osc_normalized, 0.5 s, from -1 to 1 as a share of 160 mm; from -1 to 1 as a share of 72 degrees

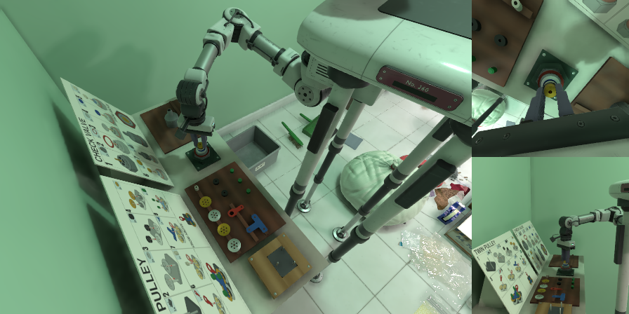R 445 358 79, 0 0 -100, 86 52 0, 21. Base. Camera -26 678 744, 41 -44 -80, -74 -68 -1

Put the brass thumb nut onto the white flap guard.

[0.002, 0.001, 0.000, 0.000, 0.002, -0.817, 0.98, 0.000, 0.000, 0.000]
